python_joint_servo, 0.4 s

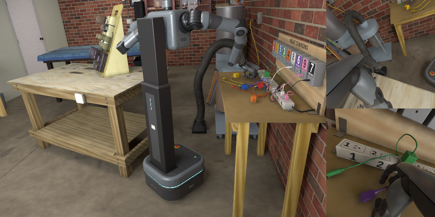R joints 66 50 -112 84 36 -56 155, 629 -287 868, 21 14 -97, 43 -90 -4, 20, tips 18 21 107, 26 72 109, 6 44 75, -13 40 67. L joints -44 31 64 132 87 -102 -34, 181 521 1112, -21 -4 -98, -92 34 18, 71, tips 17 13 122, 29 -104 124, 6 -44 75, -13 -40 67. Torso joints 807. Base. Camera -1043 -1316 1438, 55 74 -39, 78 -62 -8
right.servo_j([1.150, 0.878, -1.955, 1.463, 0.626, -0.976, 2.700])
right.gripper.move(0.020)
right.move_thumb(0.018, 0.021, 0.107)
right.move_index(0.026, 0.072, 0.109)
right.move_middle(0.006, 0.044, 0.075)
right.move_ring(-0.013, 0.040, 0.067)
left.servo_j([-0.764, 0.543, 1.108, 2.304, 1.523, -1.772, -0.588])
left.gripper.move(0.071)
left.move_thumb(0.017, 0.013, 0.122)
left.move_index(0.029, -0.104, 0.124)
left.move_middle(0.006, -0.044, 0.075)
left.move_ring(-0.013, -0.040, 0.067)
torso.move(0.807)
base.move(0.000, 0.000, 0.000)

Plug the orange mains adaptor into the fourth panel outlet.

right.servo_j([1.181, 0.928, -1.936, 1.536, 0.642, -1.010, 2.676])
right.move_thumb(0.018, 0.020, 0.108)
right.move_index(0.026, 0.073, 0.109)
left.move_index(0.029, -0.106, 0.124)
left.move_middle(0.006, -0.043, 0.075)
